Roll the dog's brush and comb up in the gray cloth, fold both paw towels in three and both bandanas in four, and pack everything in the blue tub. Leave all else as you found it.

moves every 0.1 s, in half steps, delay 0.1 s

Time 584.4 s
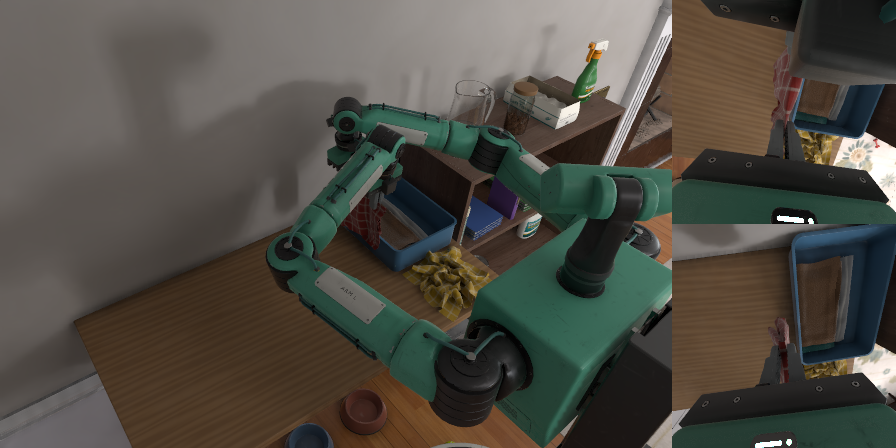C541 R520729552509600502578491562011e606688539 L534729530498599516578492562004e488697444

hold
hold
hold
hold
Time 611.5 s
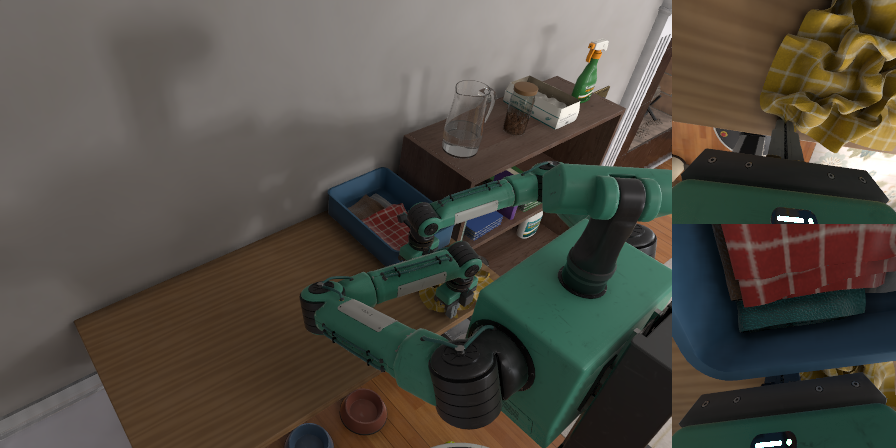C541 R570790526503600502578497563002e656721551 L589790490504600504578494562002e504735447

R503506499
R503506499500500500504
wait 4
R501502498 L499502497
R500496496 L499496497
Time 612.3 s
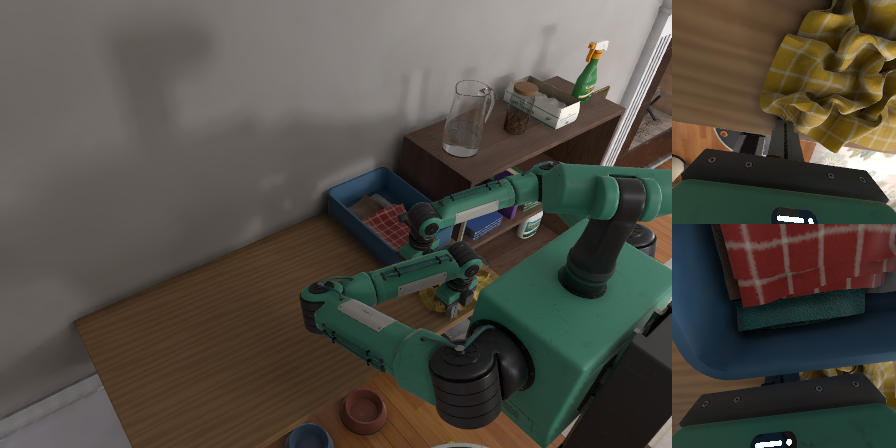C541 R570790526502600502578497563002e656721551 L589790490504600504578495562002e504735447

R499486493501502498500 L497488496
R499476493 L496478495498500499500
R499466493500506500500 L492468494498506499500
R502462492499512502500 L488464494499512502500
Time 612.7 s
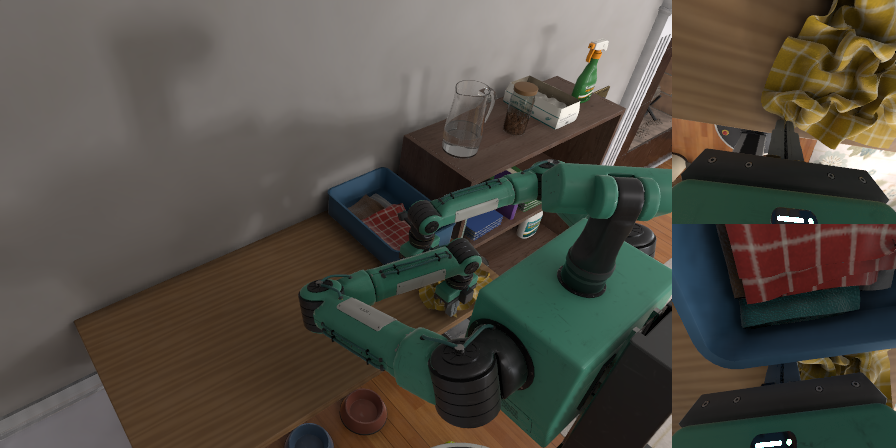C541 R570787525503600502579496562002e655720551 L588787490505600503579495562002e503734448

R504458493499520502500 L483460494498518504500
R505454494499524502500 L480454492498522504500
R504448493499526502500 L474448489498526504500
R507446490500526500500 L468444488498526504500
